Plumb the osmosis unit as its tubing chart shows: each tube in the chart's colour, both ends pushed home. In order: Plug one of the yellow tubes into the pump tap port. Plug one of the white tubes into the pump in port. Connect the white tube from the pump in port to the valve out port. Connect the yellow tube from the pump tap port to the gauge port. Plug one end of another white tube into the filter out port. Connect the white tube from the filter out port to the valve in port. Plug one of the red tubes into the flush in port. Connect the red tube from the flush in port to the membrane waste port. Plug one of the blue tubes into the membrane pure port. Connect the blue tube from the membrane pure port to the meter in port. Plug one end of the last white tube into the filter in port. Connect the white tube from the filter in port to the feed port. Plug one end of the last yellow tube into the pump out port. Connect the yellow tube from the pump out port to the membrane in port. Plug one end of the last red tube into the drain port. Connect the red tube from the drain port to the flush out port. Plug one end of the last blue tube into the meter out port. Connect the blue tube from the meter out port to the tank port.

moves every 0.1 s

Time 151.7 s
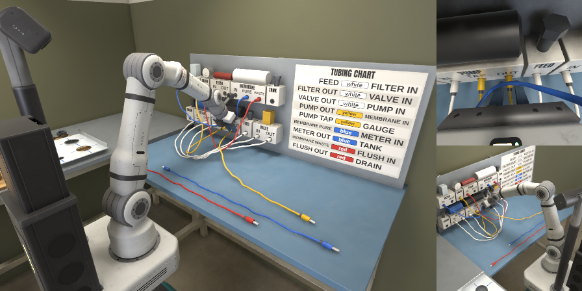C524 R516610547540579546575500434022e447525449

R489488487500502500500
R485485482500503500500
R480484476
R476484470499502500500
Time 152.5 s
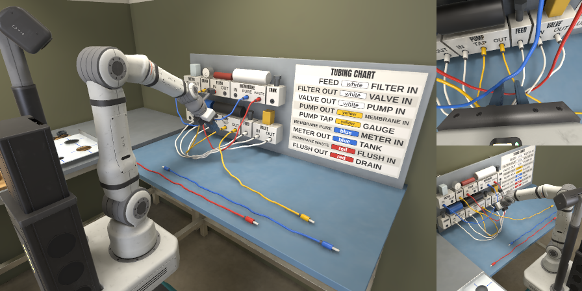C524 R494599520544579542568500427022e430519421

R465496454499507500500
R475499453499509501500
R489502452500512501500
R506504452500515501500
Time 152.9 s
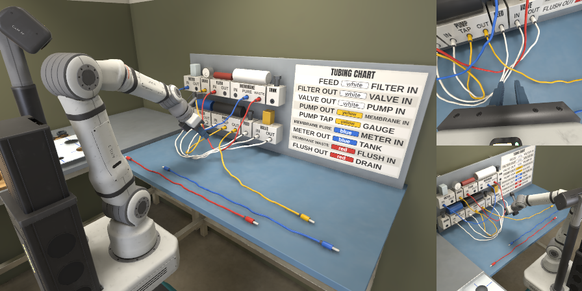C524 R487598499550579535556501417022e420521401

R522506452499518501500
R534508453499520501500
R540509452499521500500
R542509452499521500500
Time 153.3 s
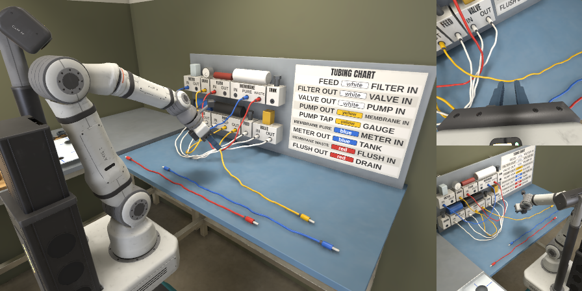C524 R501602478557580519530500405022e414522399

R543508452500522500500
R543509452500522500500
R543509452499522500500
R544508452499522500500
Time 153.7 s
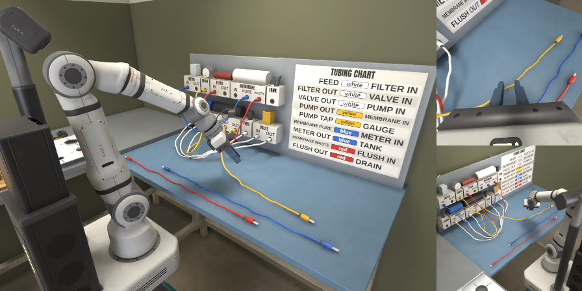C524 R519606458560580500499501400022e414520409

R544508451499522499500
R544509451499522499500
R543509451500522500500
R544509451500522500500
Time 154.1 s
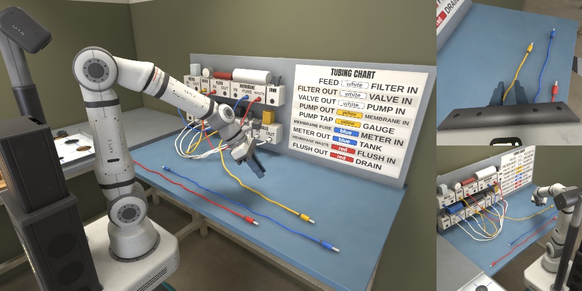C524 R538609438556581481467501405022e426519418

R544509451499522500500
R542510453499521500500
R539513456499520499500
R534516462499519499500
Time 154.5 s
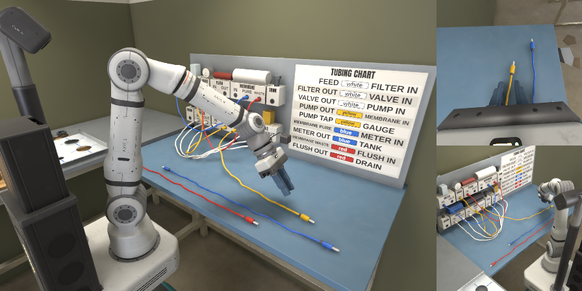C524 R555614419548580465440500420022e446520423

R528519471500517500500
R520519479500513500500
R512518487499509499500
R506514494499505499500
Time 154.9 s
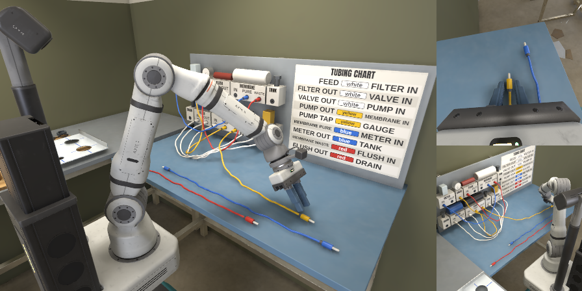C524 R562621411542580457428501431022e461524425

R502508498500503500500
R501503499
hold
hold
R501503499
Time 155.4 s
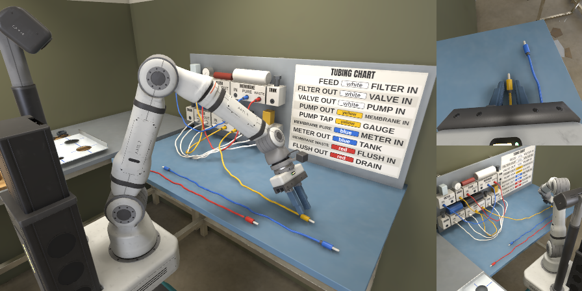C524 R563623411541580456426501433022e463525425

R501507499499501500500
R501511499
R501513500
R500512499
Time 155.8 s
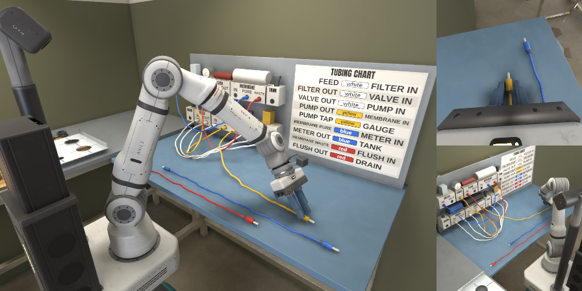C524 R563627410540580455426500433022e466526425

R500508500
R500504500
hold
hold
R500501500500500500478
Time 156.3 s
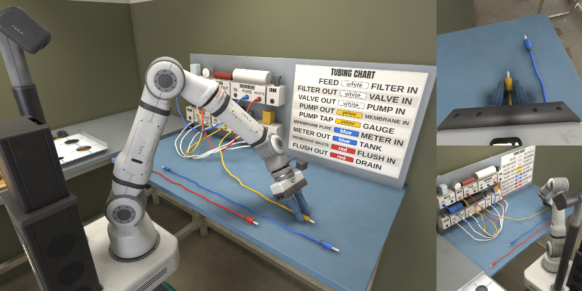C524 R563630410540580455426500433022e467526426

hold
hold
hold
hold
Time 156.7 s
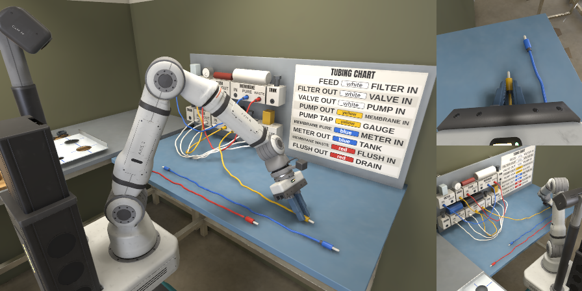C524 R563630410540579455425500433013e467526426

hold
R500500501
R500496502
R497490504501499500500
R494483508500497500500
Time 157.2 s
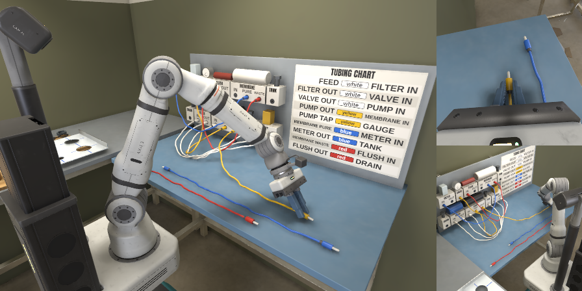C524 R562627411541580456426500432013e465526426

R490479515500494500500
R486475524500491500500
R481473533500488500500
R476473542500484500500
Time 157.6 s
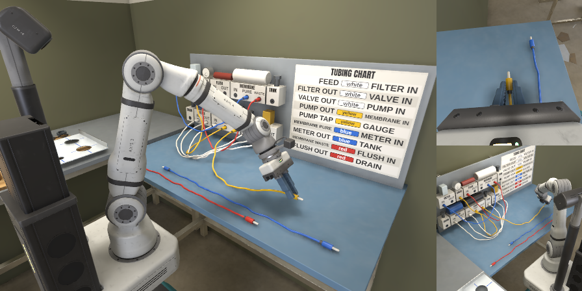C524 R555616423548579462438500422013e453522426

R474474547500482500500
R472474550500481500500
R472474551500481501500
R472474551501480501500
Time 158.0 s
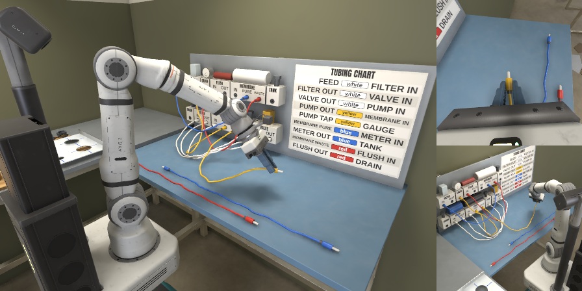C524 R543605445556579477462499407013e436519423

R473474552501480501500
R474473553500480500500
R475473553500480500500
R475473553501480501500
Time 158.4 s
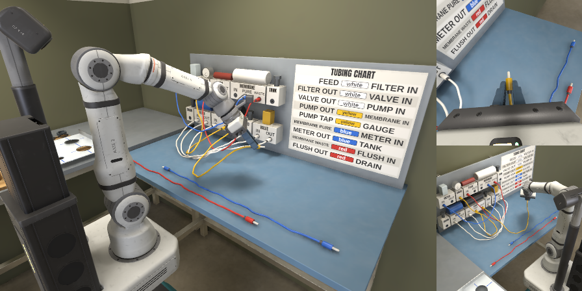C524 R533595464560579492487499401013e426519418

R476473553501480501500
R477473554500480500500
R477473554500480500500
R477474554501480500500
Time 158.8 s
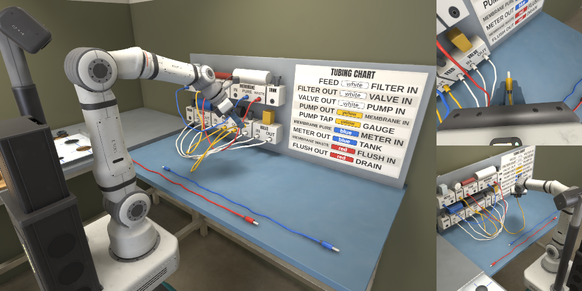C524 R521581490559580512520499402013e425519415

R479475555501480500500
R481476557500480501500
R484477558500480501500
R486478559501480500500
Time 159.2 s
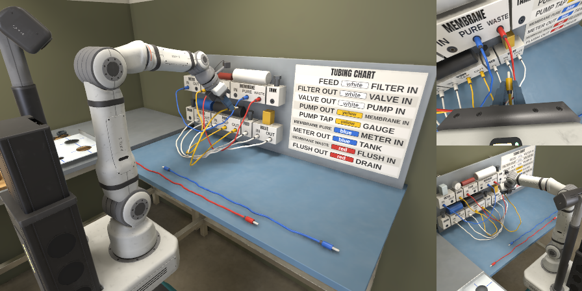C524 R513571514553580528548499412013e429519420

R489482558501481500500
R494487555501482500500
R499493548501484500500
R503498539500486500500
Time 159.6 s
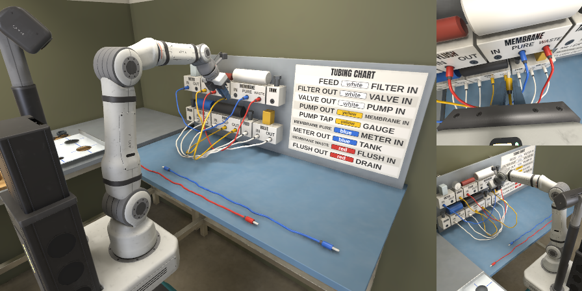C524 R510566536544580541568500427013e435519431

R506502529500489500500
R508505518501493500500
R507505510501496500500
R505503505
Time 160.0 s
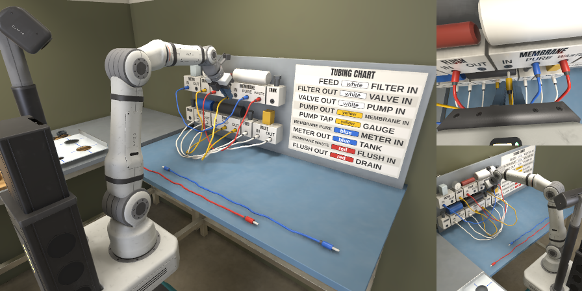C524 R512568543540580545575500434013e440521438

R503501503500499500500
hold
hold
hold
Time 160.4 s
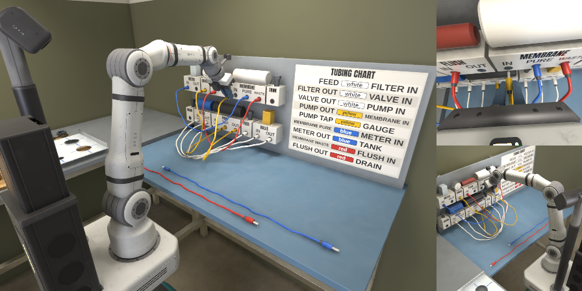C524 R513568544539580546576500435013e440521438

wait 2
R500500500
R502499502
R504499504
R504500504
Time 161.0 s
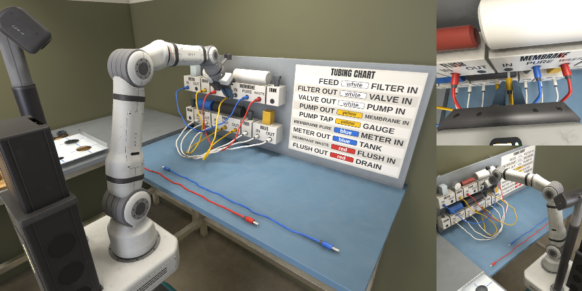C524 R514568544539580545576500435013e441521439

R504500504
R504499504
R504500504
R504500504
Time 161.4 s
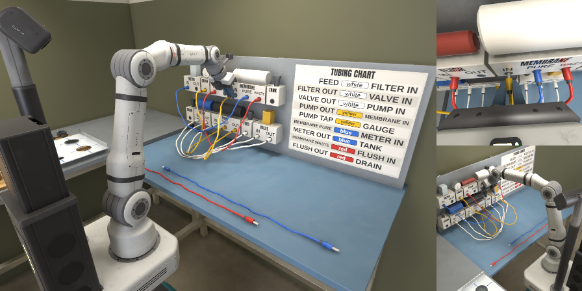C524 R515568546539580545576500435013e442522441

R505500505
R505500506
R505500505
R505500506
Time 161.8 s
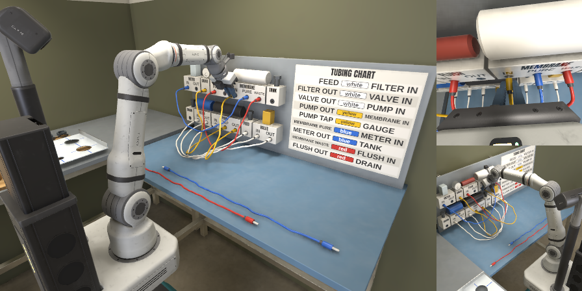C524 R517568547539580545576500435013e444523443

R506501507
R507501508
R507501508
R501501501500500500500
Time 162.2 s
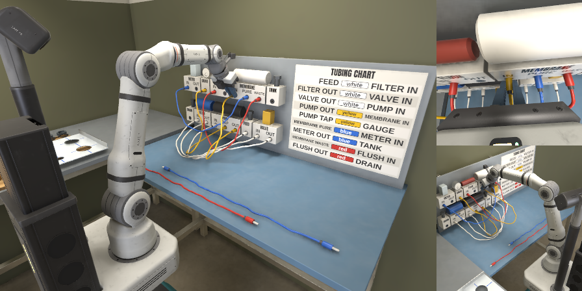C524 R517568548538581544576500434013e445523445

R501501501501500499500
hold
hold
hold
hold
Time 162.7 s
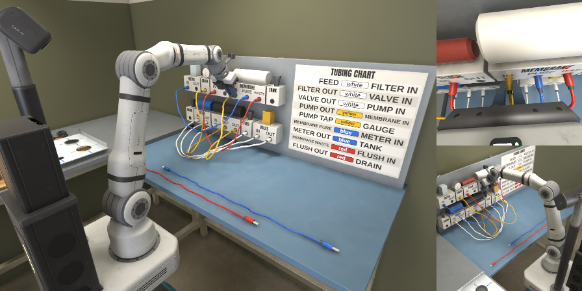C524 R517568548539580545576500434013e444523444

R501500501501500499500
R500500501
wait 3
R500500500500500500514
R500500500500500500509
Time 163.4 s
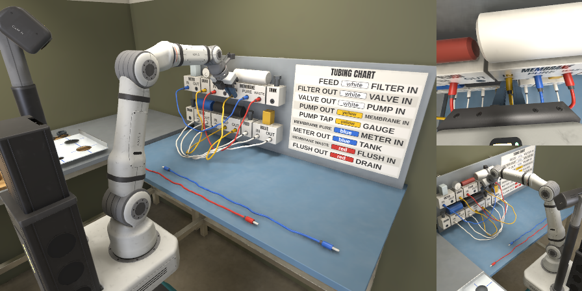C524 R517568548540580545576500434013e444523444

hold
hold
R499499499
R495494495500499500500
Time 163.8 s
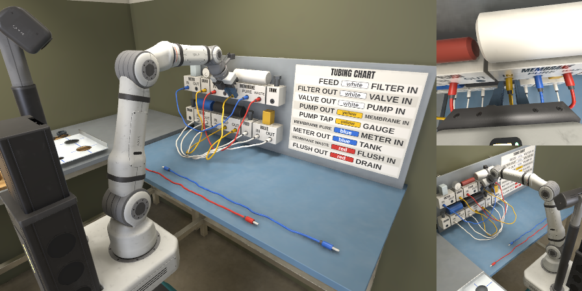C524 R517568548540580545576500434022e444523443

R490490491500497500500
R484492488500495500500
R478499487500493500500
R470507486500489500500
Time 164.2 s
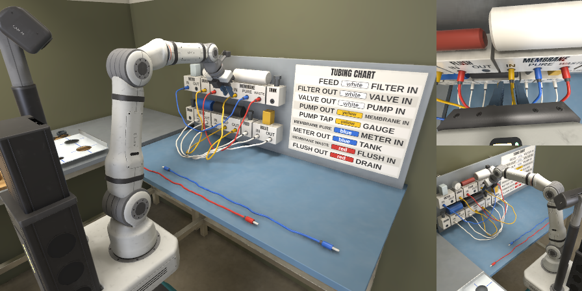C524 R512566544537580548579500439022e440521437

R462515486500486500500
R454523486500483500500
R448527487500481500500
R445527486500480500500
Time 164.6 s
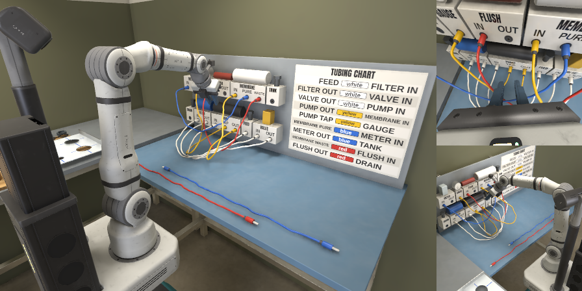C524 R492575537524579556592499461022e432519425

R444526486499479501500
R444525486499479501500
R444525487500480501500
R443525487500480500500
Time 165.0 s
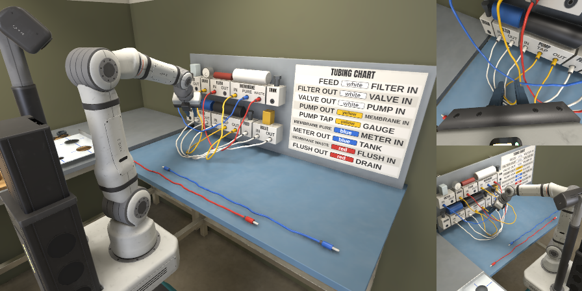C524 R470585532508580560599499487022e426519414

R443525487499479500500
R442526487499479501500
R442526487500479501500
R443525487500479501500
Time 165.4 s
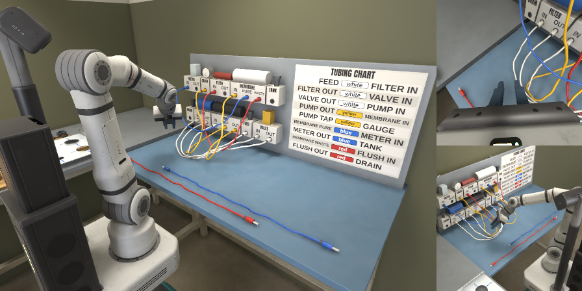C524 R443597525488580559598499522022e425519407

R443525487499479500500
R442524487499479500500
R443523488500479501500
R446523489500480501500
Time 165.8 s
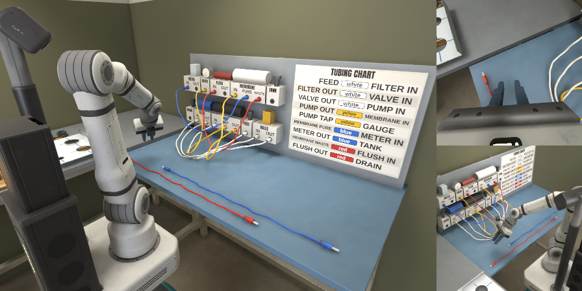C524 R421607520473580553588499547022e427520406

R451523492499481501500
R460522495499483501500
R470522498500485501500
R481519501500489500500
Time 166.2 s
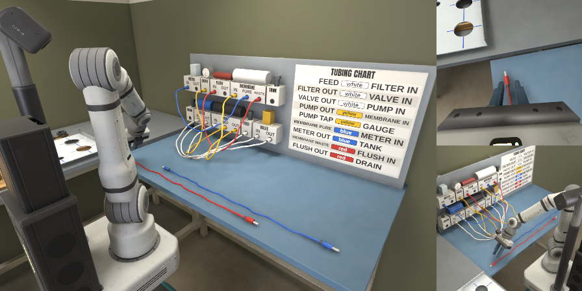C524 R401618516458580543571500570022e429519414

R490516503500493500500
R496510502500496501500
R499505501
hold
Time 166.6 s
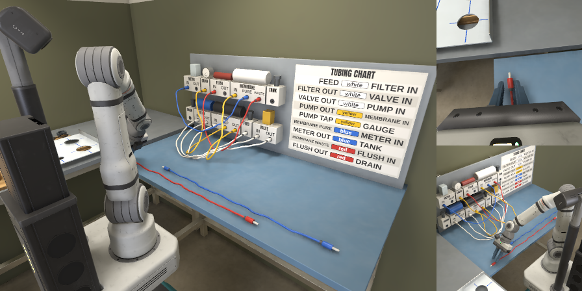C524 R398623517455580540566500575022e429519420

hold
R499501501
R498505502500499499500
R497510504499498499500
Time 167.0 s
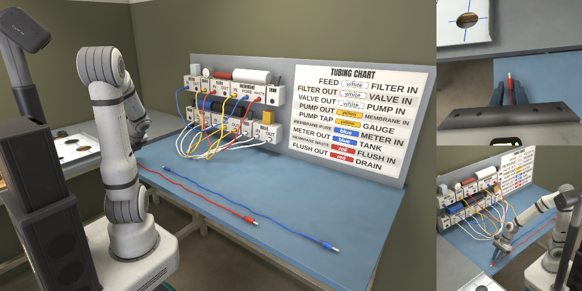C524 R397624517455580539565500576022e428519422

R498513504499498500500
R499514503
R500512501
R500508500
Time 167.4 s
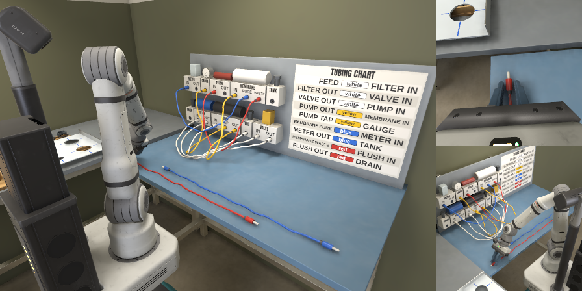C524 R397630518454580538564500577022e428519428

R500504499
hold
hold
R500501499500500500478
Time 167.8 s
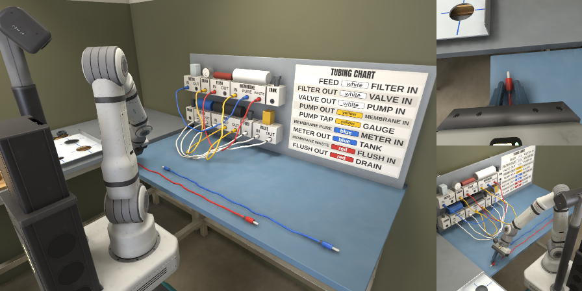C524 R397630518454580539564500577022e428519429

hold
hold
hold
R499500500
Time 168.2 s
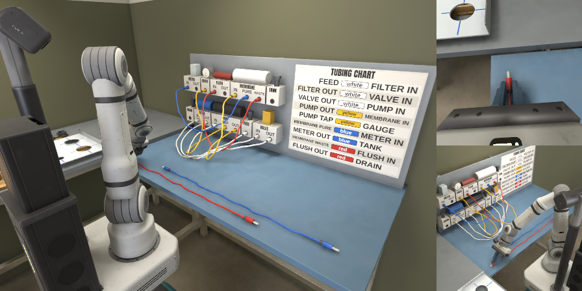C524 R397630518454580539564500577013e428519428

R497493499500501499500
R495483498500503499500
R493473502500507500500
R494469510500511501500
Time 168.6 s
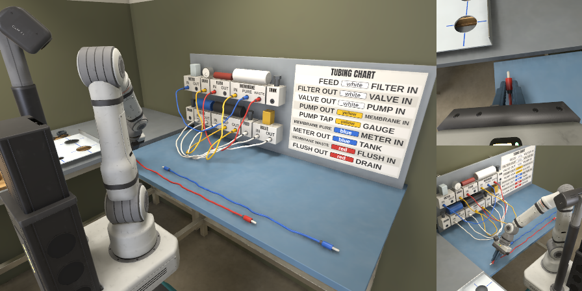C524 R395623518457580541568500573013e428519422

R499469520500515501500
R507471528500519500500
R518476535500522500500
R527481539501524501500
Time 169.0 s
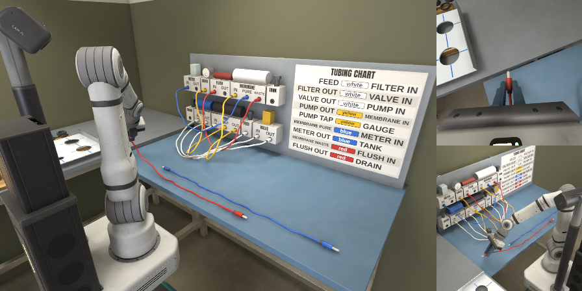C524 R398611529469581551585500552013e429519420

R536486542501525501500
R542490542500526500500
R544491542500526500500
R545492542501526500500
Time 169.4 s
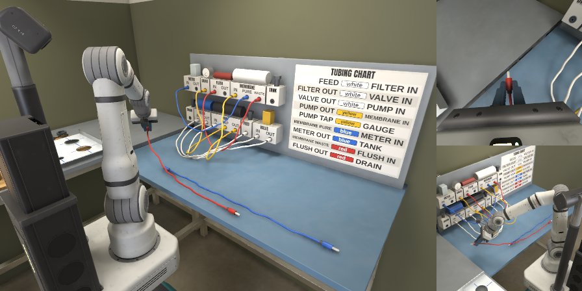C524 R417606550492580559599500512013e428519430

R544492541501526500500
R542494541500525500500
R535499538500525500500
R527504536500525499500
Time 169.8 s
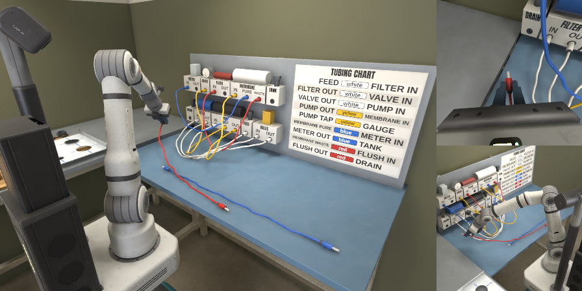C524 R434604567515580558597500475013e428522445

R521508534500524499500
R519512534500522500500
R520513535500519500500
R522511536500516500500
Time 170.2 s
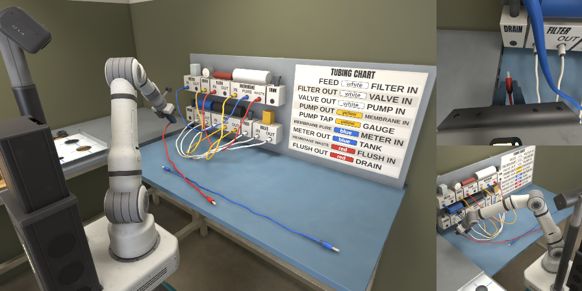C524 R441608581531580551586500449013e427529464

R525508534500513500500
R525505530501509500500
R520503523501506500500
R514502515500504499500
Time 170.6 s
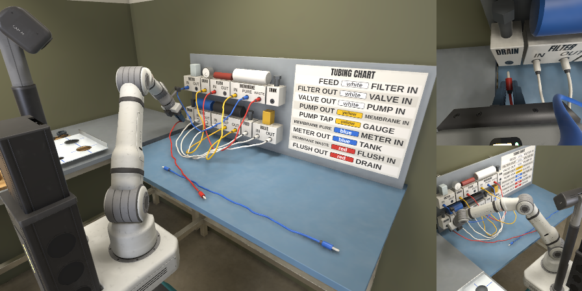C524 R452611595538580546577500436013e428537478

R507501509500502499500
R503500504500501500500
hold
R501500500
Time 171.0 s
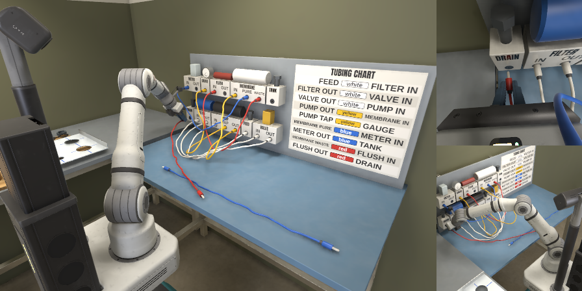C524 R453611596539580545576500435013e429539480

hold
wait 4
R501499500
R502499501
R503498501
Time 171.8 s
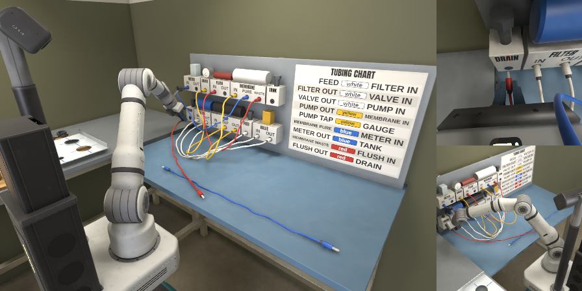C524 R453611596539580545576500435013e429539480

R503499501
R503499502
R504499504
R504499505
